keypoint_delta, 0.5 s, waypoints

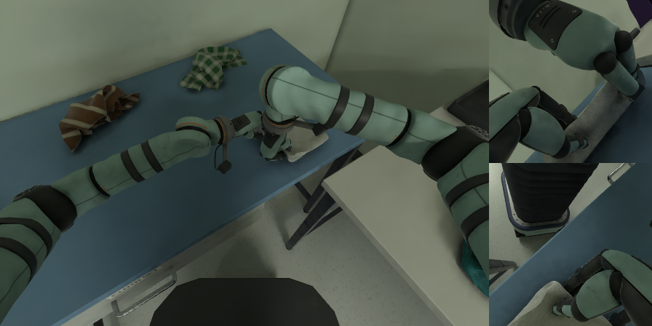R 97 463 306, 50 81 31, -69 58 -43, 5, tips 12 24 106, 18 41 105, 6 43 104. L 52 462 374, 50 81 31, -69 59 -43, 4, tips 13 -28 105, 19 -45 106, 3 -43 106. Base. Head 0 48. Camera 1298, 0 86 52, 100 0 0

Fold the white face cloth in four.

R497504496498502500505497505t505534485i498484491m498494496 L496504498504496504497501500t503471487i497521490m501509494 B500500500
